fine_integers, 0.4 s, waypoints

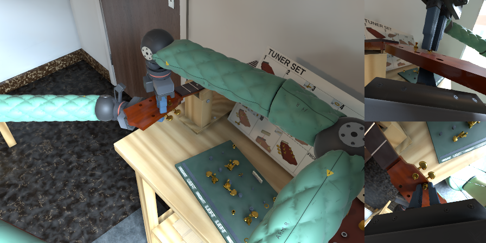R 709 107 1026, 0 1 -100, -68 -73 0, 16. L 710 118 973, 6 -98 17, -100 -6 0, 0. Base. Camera 73 -295 1719, 62 33 -71, 46 -89 -1
70942,10712,102572,-29210,11465,74,1620,71020,11813,97305,11196,-10586,13299,0,0,0,0

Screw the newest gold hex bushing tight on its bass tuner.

70977,10728,102479,-31299,-2765,91,1620,70999,11776,97610,11090,-10492,13356,0,2,1,-2
